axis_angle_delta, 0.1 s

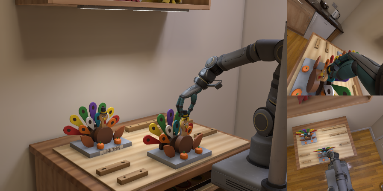R 352 129 1087, 1 2 -100, 50 86 3, 14, tips 11 35 104, 19 62 107, 2 60 108. Base. Camera -518 1116 1464, 74 -64 -23, -65 -76 2

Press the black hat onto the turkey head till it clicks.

position: 0.0 0.1 -0.3; rotation: -0.08 -0.52 -0.85 0.2; gripper: 0.0; thumb: 0.3 2.3 -1.1; index: -0.2 -1.3 -0.4; middle: 0.1 -1.2 -0.4
base: 0.0 0.0 0.0
